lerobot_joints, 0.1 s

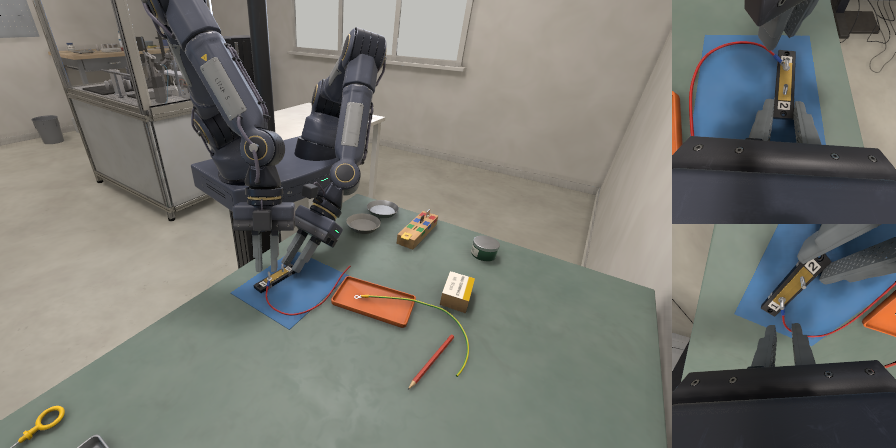R joints 9 25 -5 115 -62 30 79, 451 -352 62, 25 -23 -94, 67 74 -1, 18. L joints -37 71 -1 83 73 23 61, 436 -278 20, 3 -74 -67, -100 -4 0, 24. Torso joints 538. Camera 934 -650 489, -60 61 -51, 70 71 2
{"right_j1.pos": 9.5, "right_j2.pos": 25.3, "right_j3.pos": -4.7, "right_j4.pos": 115.3, "right_j5.pos": -62.0, "right_j6.pos": 30.0, "right_j7.pos": 79.1, "right_grip.pos": 16, "left_j1.pos": -36.9, "left_j2.pos": 71.2, "left_j3.pos": -0.9, "left_j4.pos": 82.9, "left_j5.pos": 73.1, "left_j6.pos": 22.6, "left_j7.pos": 60.6, "left_grip.pos": 22, "t1.pos": 538.3}

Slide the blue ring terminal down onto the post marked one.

{"right_j1.pos": 9.6, "right_j2.pos": 25.3, "right_j3.pos": -4.6, "right_j4.pos": 115.2, "right_j5.pos": -61.8, "right_j6.pos": 30.0, "right_j7.pos": 78.9, "right_grip.pos": 38, "left_j1.pos": -37.0, "left_j2.pos": 71.2, "left_j3.pos": -1.0, "left_j4.pos": 82.9, "left_j5.pos": 73.0, "left_j6.pos": 22.7, "left_j7.pos": 60.9, "left_grip.pos": 38, "t1.pos": 538.3}
